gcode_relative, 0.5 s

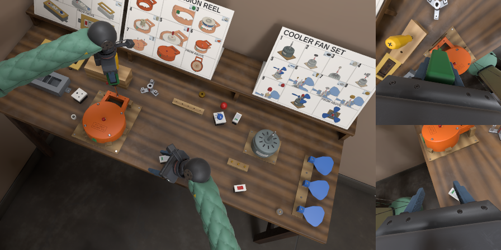R 670 -23 101, 7 72 -69, 99 -11 0, 72. L 870 269 219, 0 0 -100, -80 -60 0, 42. Base. Camera 350 -184 1201, 42 10 -90, 41 -91 9

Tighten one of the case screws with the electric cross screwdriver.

T1 G91 G1 X-0.1 Y-0.2 Z0.1
T2 G91 G1 X0.1 Y-0.3 Z-4.4 A0.0 B0.0 C0.0 S31.7
